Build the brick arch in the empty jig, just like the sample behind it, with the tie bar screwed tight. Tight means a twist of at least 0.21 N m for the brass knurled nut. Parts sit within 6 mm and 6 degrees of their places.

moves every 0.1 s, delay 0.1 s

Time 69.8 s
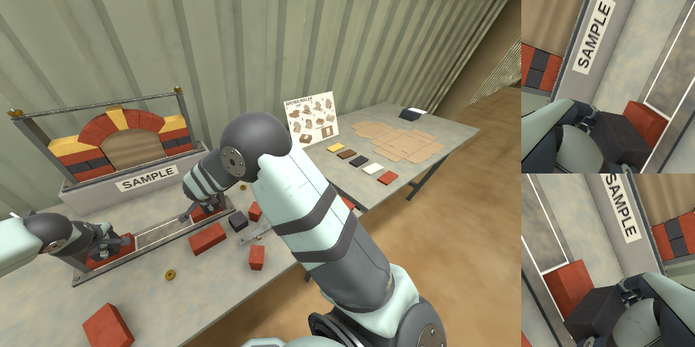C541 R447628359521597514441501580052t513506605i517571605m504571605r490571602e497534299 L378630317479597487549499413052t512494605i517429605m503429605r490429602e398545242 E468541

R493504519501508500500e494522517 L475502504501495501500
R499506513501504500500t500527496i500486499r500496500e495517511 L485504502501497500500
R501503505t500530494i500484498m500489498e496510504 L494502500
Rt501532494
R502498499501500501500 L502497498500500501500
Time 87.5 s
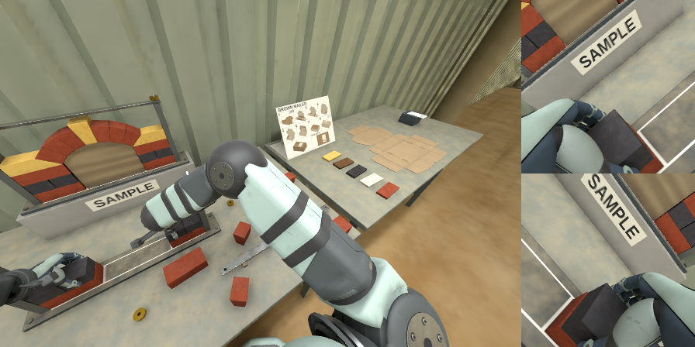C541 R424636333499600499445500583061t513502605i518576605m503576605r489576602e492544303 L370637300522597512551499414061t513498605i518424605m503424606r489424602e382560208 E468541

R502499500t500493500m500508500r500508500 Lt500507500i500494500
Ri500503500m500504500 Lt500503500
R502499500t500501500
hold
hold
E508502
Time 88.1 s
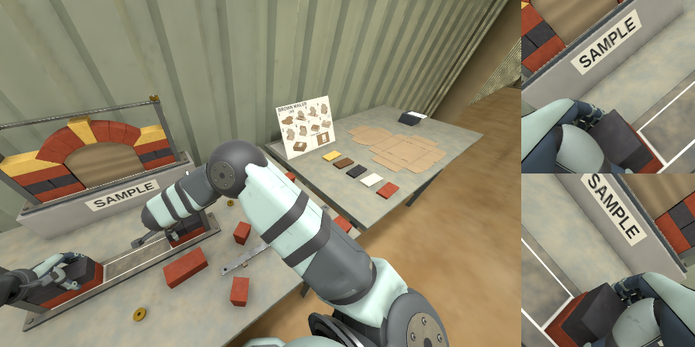C541 R424636333499600499445500583074t513496605i518583605m503583606r489583602e492544303 L371637300522597512551499414075t513505605i518418605m503417605r489417602e381560208 E468541

E532507
E564514
E591521
E601523
E591521
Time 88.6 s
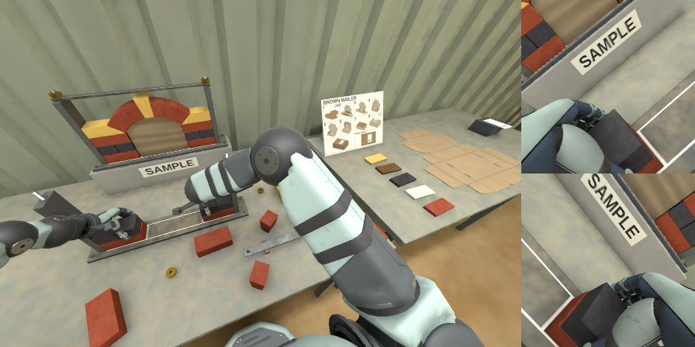C546 R463634354499600500476500597074t513496605i518583605m503583606r489583602e517542302 L401635340525597504520499402075t513505605i518418605m503417605r489417602e381559250 E487545

E563514
hold
hold
hold
hold
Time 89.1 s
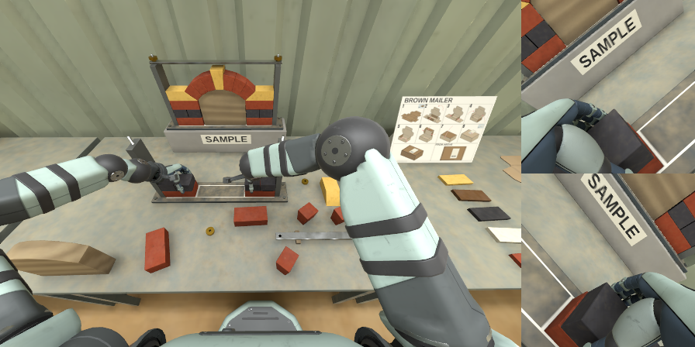C548 R490634359499600500498500600074t513496605i518583605m503583606r489583602e532541297 L427634359525597499498499400075t513505605i518418605m503417605r489417602e388558276 E500548

hold
hold
R501493499 L500490499
R502486498 L499479498
R502479497 L500469495501500501500
R501476494 L503462491501500503500
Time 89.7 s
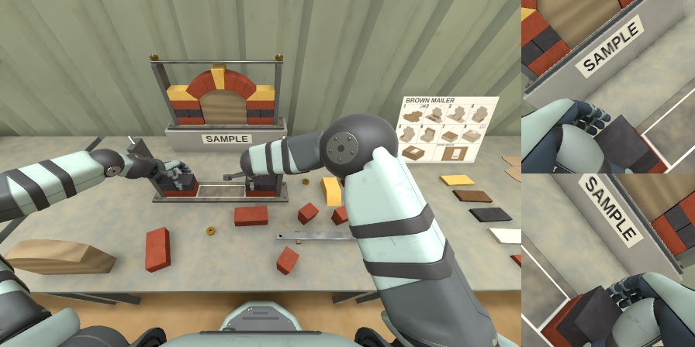C548 R491627359499600500498500600074t513496605i518583605m503583606r489583602e533538295 L427624358524597499498500400074t513505605i518418605m503417605r489417602e387555273 E500548

R500481484500499500500 L508458485500500504500
R500487474 L511455481500500506500
R500492469500499500500 L508456480500500507500
R499495468 L503455481500500506500e504481489
R499497468500499500500 L497455484500499506500e504483489
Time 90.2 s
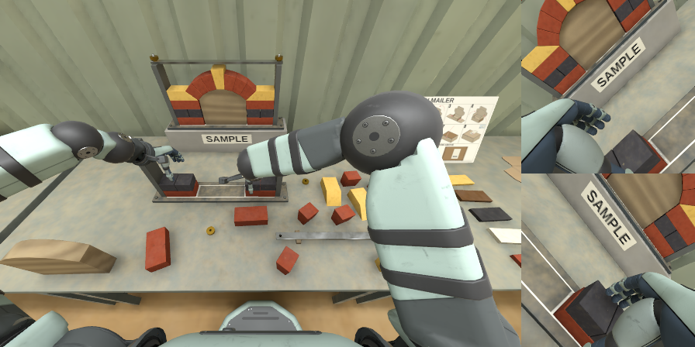C548 R490622344499600500496500600074t513496605i518583605m503583606r489583602e535529290 L429600349513599500498500400074t513505605i518418605m503417605r489417602e388543266 E500548

R499499469500498499500 L491455486500499506500
R499507471 L487454488500500507500
R499516475500499500500 L486456489499500507500
R499520481500499500500 L489460490499500506500
R500520486500499500500 L492465491500500505500
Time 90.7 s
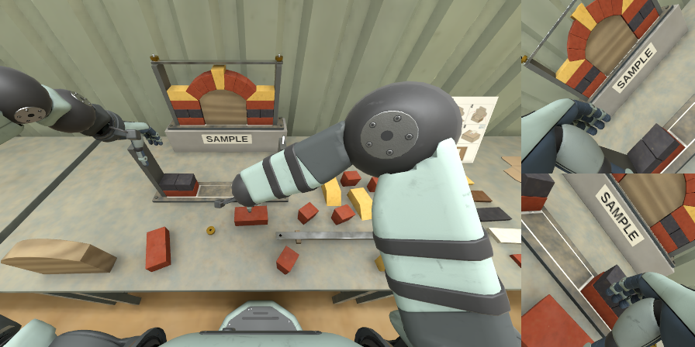C548 R489627332500600501493499600074t513496605i518583605m503583606r489583602e532528288 L422579344503600500499500400074t513505605i518418605m503417605r489417602e391533259 E500548

R500516489e495511508 L495473493500500503500
R500510492e499510508 L498482494500500502500
R501505496e500506505 L500490496
hold
hold
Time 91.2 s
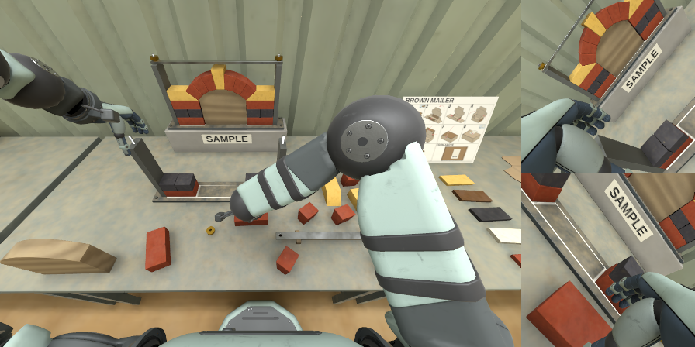C548 R489633329500600500493500600074t513496605i518583605m503583606r489583602e530531290 L420570341499600500499500400074t513505605i518418605m503417605r489417602e393530256 E500548

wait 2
R501504499t500501500i500499500m500499500r500499500
R501511499i500499500m501500500r500497500e500513510
R501520500t500509501i500496501m500498500e501522517
R501526500t500501500i500499500m500499500r500499500e500527518
R502523499t500502500r500499500e500524515
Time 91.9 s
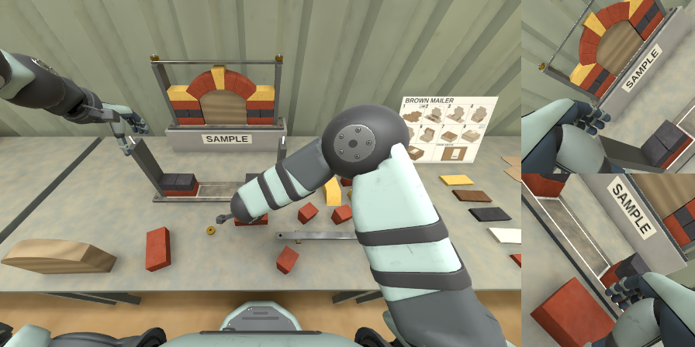C548 R489639329500600500493500600068t513500605i518580606m503582606r489581602e531539296 L420570342499600500499500400074t513505605i518418605m503417605r489417602e394530257 E500548

R501516499t500509500i500495500m500497500r500496500e500518510
R501510498t500499500i500501500m500499500r500499500e499512506
R501506498t500501500i500498500m500496500r500496500e498507503
R501502499t500501499i500496499m500494499r500494500e499504502
Rt500507499i500491499m500490499r500491500
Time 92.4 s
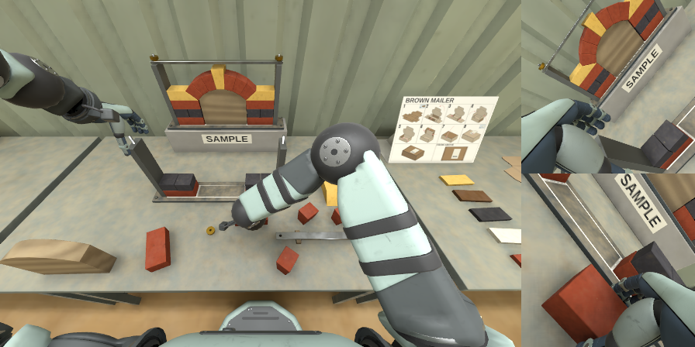C548 R489647329500600500493500600064t513502605i518578606m503579606r489578602e530545299 L420570341499600500499500400074t513505605i518418605m503417605r489417602e393530256 E500548

Rt500508500i500490500m500490500r500495500
Rt500512500i500494500m500496500r500498500
Rt501525497i500488500m500494500r500497500
Rt503537492i500483498m500492498r500495500
R501498499t503535492m500491498
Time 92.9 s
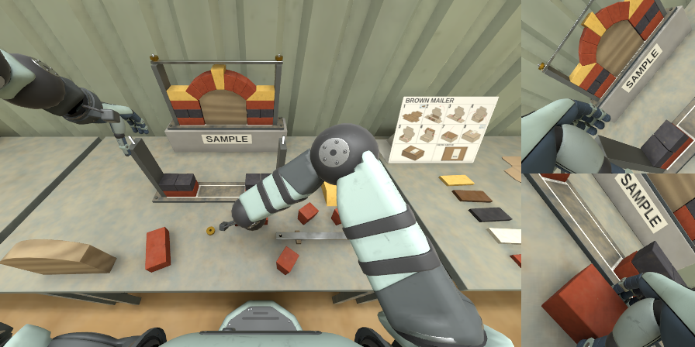C548 R489647329500600500493500600053t513507605i518572605m503573605r489573602e530545299 L420570341499600500499500400074t513505605i518418605m503417605r489417602e393530256 E500548

R501493499t503536491i499479497m500487498 L501499499
R501485500
R502474503t501534491
R504465505t500531493i500481498m501489498
R505460509500501499500t499527495i500484499m501490499
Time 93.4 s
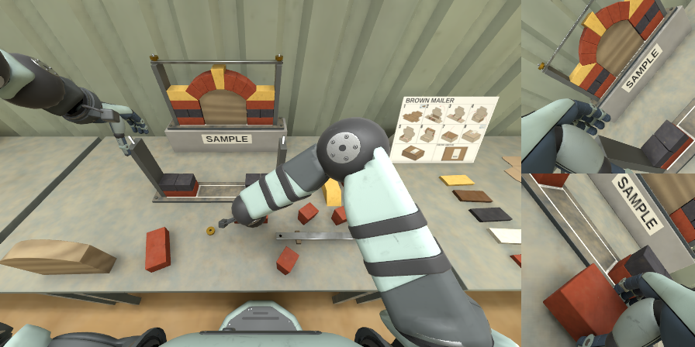C548 R490637330500600500493500600052t514508605i517572605m503572605r489572603e534538296 L420570341499600500499500400074t513505605i518418605m503417605r489417602e394530256 E500548

R507457514500502499500t499524496i500486499m501491499r501496499
R506460520t498522497i500487499m501492499r501497499
R506465526500501500500t498520497i500488499m501493499
R506473533501502501500t498520497r500497500
R505481538501502500500t499522497i500488499
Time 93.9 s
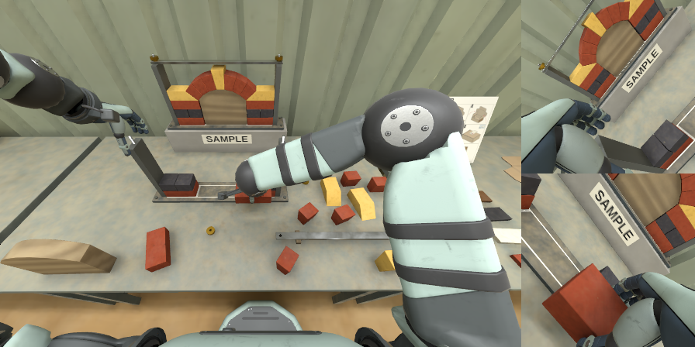C548 R492619342501600500496500600052t513507605i517572605m503572605r490572602e542529292 L420570341499600500499500400074t513505605i518418605m503417605r489417602e393530256 E500548

R505490536t500528495i500485499m500491499r500496500
R506497531500501500500t501532493i500482498m500489498r500495500
R506503521t501533493
R506505512
R504503504t501532493i500483498
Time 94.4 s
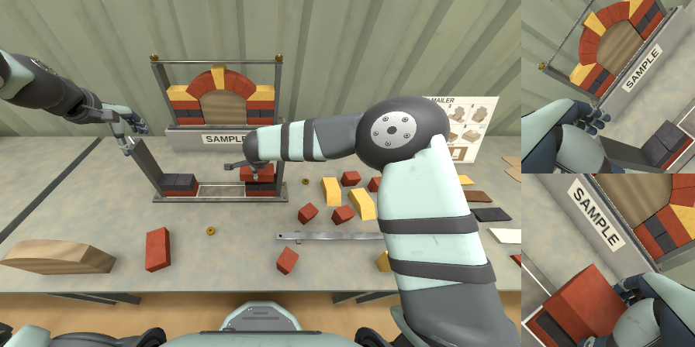C548 R495618358501600500498500600052t513507605i518572605m503572605r489572602e541534295 L420570341499600500499500400074t513505605i518418605m503417605r489417602e393530256 E500548

Rt501530494i500484498m500490498
Rt500528495i500485499m500491499
Rt500526496i500486499r500496500
R501498499t500525496i500487499m501492499
R504502499t500524496
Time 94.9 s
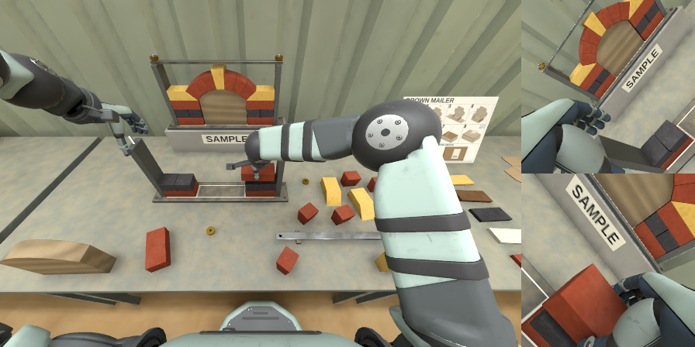C548 R495619359501600500498500600052t513507605i518572605m503572606r489573602e541535296 L420570341499600500499500400074t513505605i518418605m503417605r489417602e393530256 E500548

R507506498500500499500
R506507498
R504508498500500499500t500518498i499490500m500494499r500497500
R503507498t500506500i500497500m500498500r500499500
R502503499t500499500i500501500m500501500r500501500
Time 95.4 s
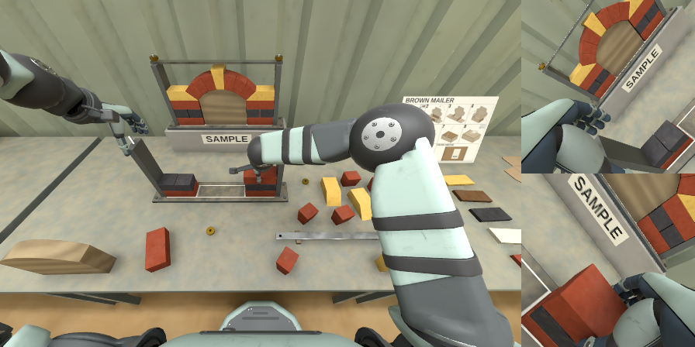C548 R497623359502600500498500600053t513506605i518572606m503572606r489573602e542537297 L420570341499600500499500400074t513505605i518418605m503417605r489417602e393530256 E500548

R501500499
Ri500501500m500501500r500502500
Rt499500500i500501500m500501500
Rt500498500i500503500m500503500r500503500
Rt500493500i500507500m500507500r500506500
Rt500489499i500509500m500509500r500509500
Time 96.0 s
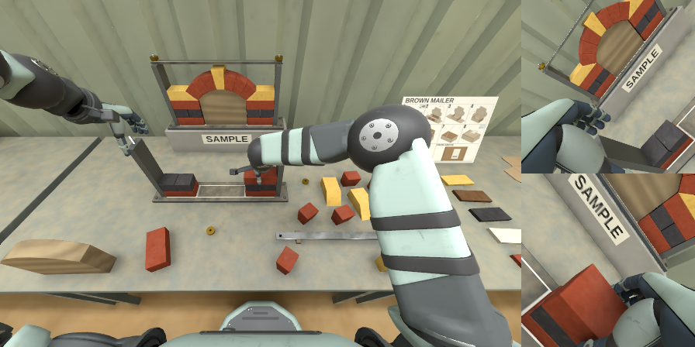C548 R497624359502600500498500600061t513502605i518576606m503576606r489577602e541537298 L420570341499600500499500400074t513505605i518418605m503417605r489417602e393530256 E500548

Rt500492500r500508500
Rt500497500r500504500
R501497498m500501500e502502502 L501500498500499500500
R501489498i500499500 L500503495500496500500
R501481497500499500500 L500507492500492500500
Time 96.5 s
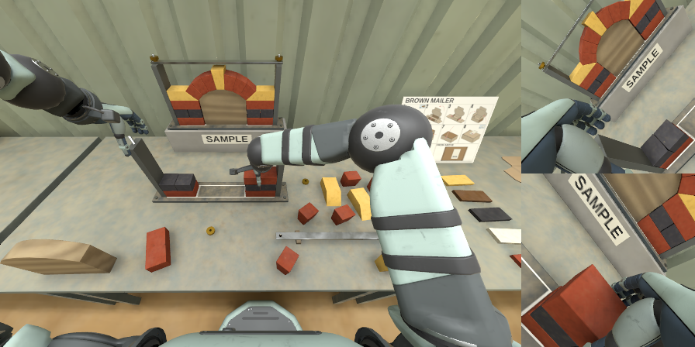C548 R497622359502600500498500600075t513496605i518583605m503583606r489584602e542537297 L420571341499600500502500400074t513505605i518418605m503417605r489417602e393530256 E500548

R500474492500497500500 L500511489500488500500
R500473484500495499500 L500514488500486500500
R500481474500490498500 L500517487500484500500
R503490467500486498500 L500519487500482500500
R508497466500485498500 L500519488500482501500
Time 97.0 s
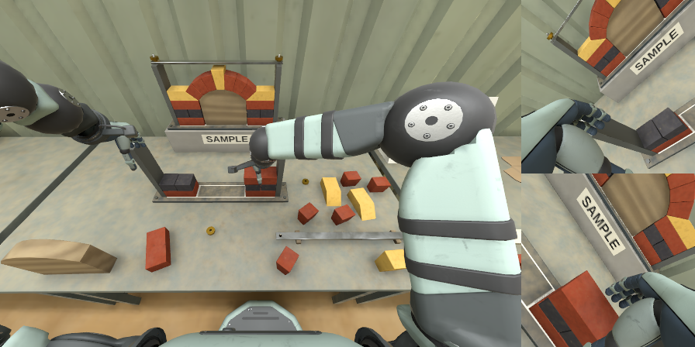C548 R497611349505600501483500598074t513496605i518582605m503583606r489584602e549527291 L419580335500600500530500405074t513505605i518418605m503417605r489417602e393530256 E500548

R513501467500485498500 L499519489500482501500
R519504471501485498500 L500519489500483500500e510492505
R524505475501485498500 L500520489500483500500e514488504
R529507479500485498500 L499520489500482500500e517486506
R532507483500485498500 L499520489500482500500e519486509
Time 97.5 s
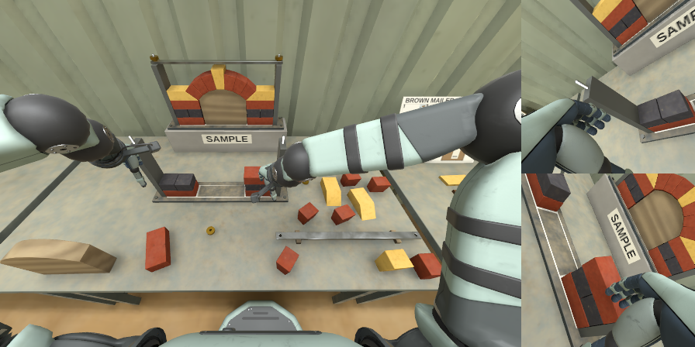C548 R509614334509600505455500589074t513496605i518582605m503583606r489584602e566523286 L418591329499600500560501420074t513505605i518418605m503417605r489417602e399524258 E500548

R533508488501485499500e546511495 L500519489500483500500e520487510
R534508491501485499500e548515493 L500519489500482500500e522488512
R535509494501484498500e546517490 L499519489500482500500e523490514
R535508497501484498500e543519488 L499519488500483500500e524491514
R534508500501485498500e540521487 L499519488500482500500e523494515
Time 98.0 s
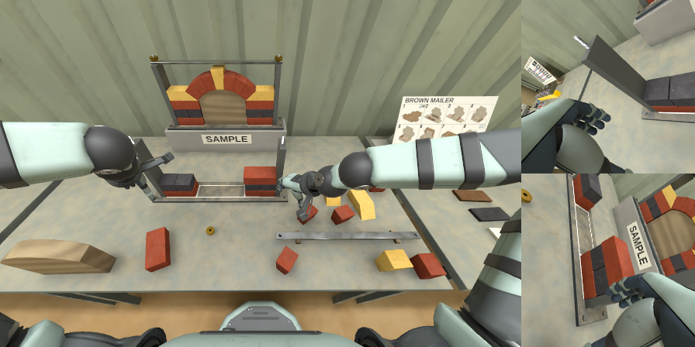C548 R529619331509599510428500570074t513496605i518582605m503583606r489584602e591530280 L416603323499600500585501448074t513505605i518418605m503417605r489417602e410518264 E500548

R534508503502485498500 L499519488500482499500e520498517
R534509506502485498500 L499519487500482499500e519499517
R532509509502485498500 L499519487500482500500e520500518
R531509512502485499500 L499519487500483500500
R530509515502484499500 L499518486500483500500
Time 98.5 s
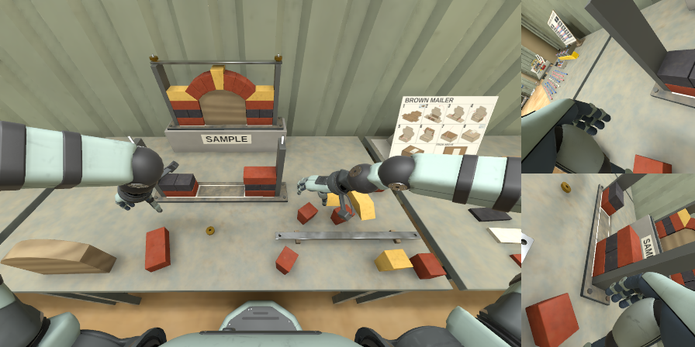C548 R547624337508598516411499546074t513496605i518582605m503583606r489584602e606541273 L416614316499600499598501480074t513505605i518418605m503417605r489417602e420518273 E500548

R528509517502484498500 L499518486500482500500
R527508518502485498500 L499518485500482500500e512507516
R527508520502485499500 L499518485500483500500e514505514
R526508521502485500500 L499517485500483500500e508508514
R525508522503485499500 L499517485500482499500e502511514
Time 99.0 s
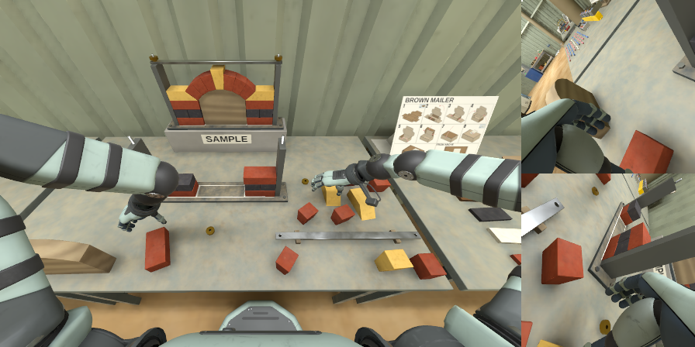C548 R560628347504598521402500521074t513496605i518582605m503583606r489584602e607547277 L416623309499600500599501510074t513505605i518418605m503417605r489417602e425522281 E500548

R523508522503486499500 L499517485500483499500e499513514
R519507520502487500500 L498515487500485500500
R516505517501489500500 L499513488500487500500
R513504513501494499500 L499512489500491500500
R509503508501497499500 L499510490500495500500
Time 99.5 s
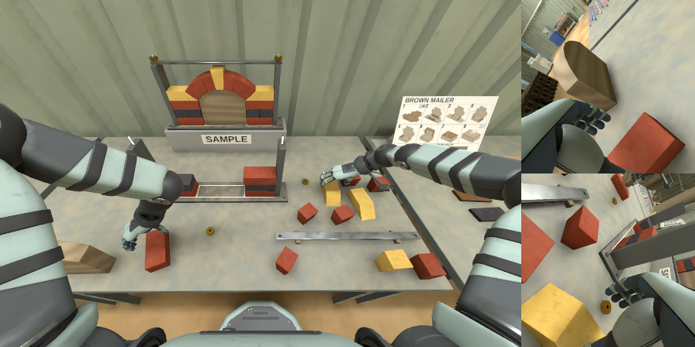C548 R571632359500597525400500499074t513496605i518582605m503583606r489584602e602552285 L415632302499600500593501537074t513505605i518418605m503417605r489417602e424528287 E500548

R504500503
L500501497
hold
hold
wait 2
R498499499 L498500499
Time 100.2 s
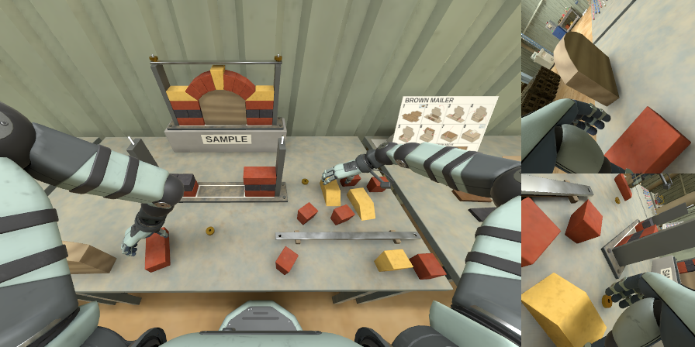C548 R572632359500597525400500498074t513496605i518582605m503583606r489584602e601553287 L416633301499600499593501538074t513505605i518418605m503417605r489417602e424529287 E500548

L497500499
R498499499
hold
hold
R500500498r500501500 L500501499i500501500r501501500
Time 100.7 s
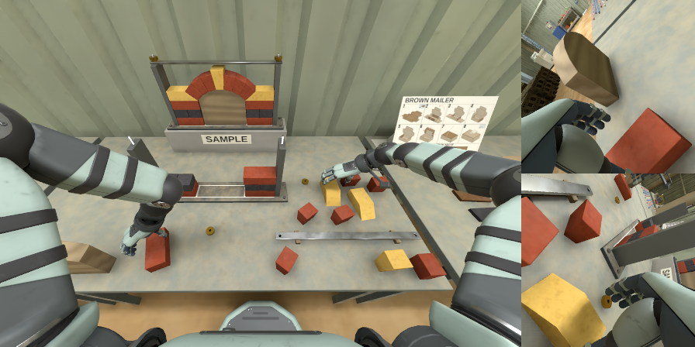C548 R571632360500597525400500498074t513496605i518582605m503583606r489584602e601553287 L415633301499600499593501538074t513505605i518418605m503417605r489417602e423529287 E500548

R500504498t500503500i500497500m500497500r500497500 L500505500t500497500i500503500m501503500r501503500
R500510498t500504501i500498501m500499500r500496500 L500511500t500496501i500503501m501501500
R500519499t500515502i500492501m500496500 L500520500500501499500t500486501i500508501m500504500r500502500
R500525500t500501500i500499500m500499500r500499500 L500525500t500499500i500501500m500502500
R499522499t500505500i500498500m500498500 L500522499t500496500i500503500
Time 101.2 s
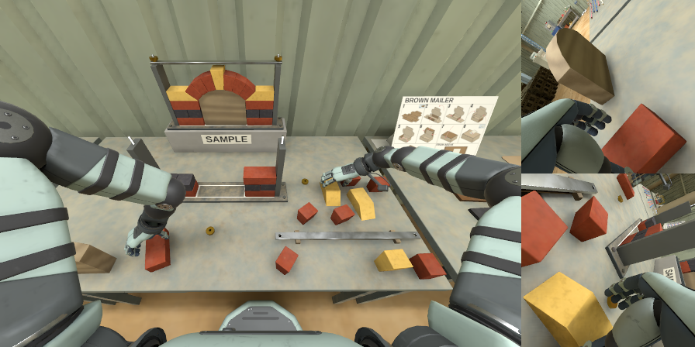C548 R571639359500597525400500498063t513503606i518577606m503581606r489580602e601558289 L415640302500600499593500537063t513497606i518423606m503420605r490420602e424535293 E500548

R499515498501500501500t500511499i500495500m500496499r500496500 L500516499t500489500i500507500m500505500r500506500
R500509498t500496499i500500499m500497500r500498500 L499510498t500502499i500501500m500503500r500503500
R500505498t500497499i500498499m500495500r500495500 L499506498t500500499m500505500r500506500
R499503499t500492499i500505499m500495500r500493500 Lt500508499i500497500m500505500r500505500
Ri500504500m500495500r500490500 Lr500505500
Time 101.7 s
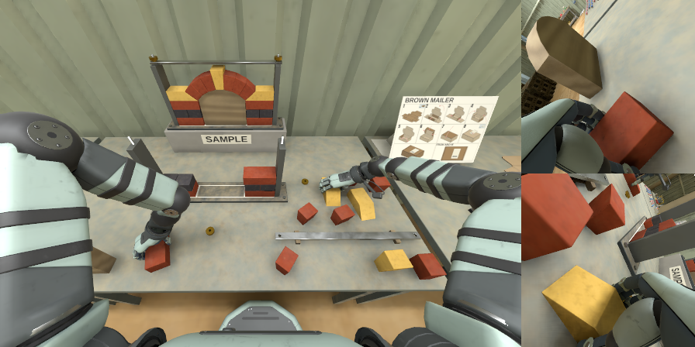C548 R571646359499597526400499498061t512502605i518576605m504575605r489575602e601561290 L415647301500600499593500537059t513497605i518424606m503425605r490426602e424539296 E500548

Rt500501500i500498500m500499500r500496500 Lm500501500r500505500
Rt501516500i500488500m500497500 Lt500485500i500506500m500503499r500502500
Rt502531497i499480499m500494499r500496499 Lt501470497i499515500m500507499r500504500
Rt502537493i499478498m500490498 Lt502461492i499520498m500510498r500505500
Rr501494499 Lt502466493r500506500
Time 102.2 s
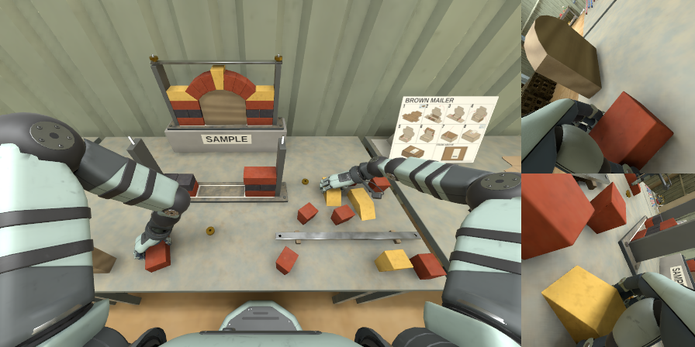C548 R571646359499597526400499498052t513507605i517572605m504572605r489572602e601561290 L415647301500600499593500537052t513492605i517427606m503427605r489427602e424539296 E500548

Rt503535491i500478497m500487498 Lt503466492i500519498m500514498
R499495498 L500495499i500519498
R499489498r500494500 L500488500t502466491
R497480498500502500500t501535492m500488498 L500482504500503500500r501506499
R494473495500506500500t499531493i499481497m500490498 L500481508500508500500t499468492i500518498m501512498
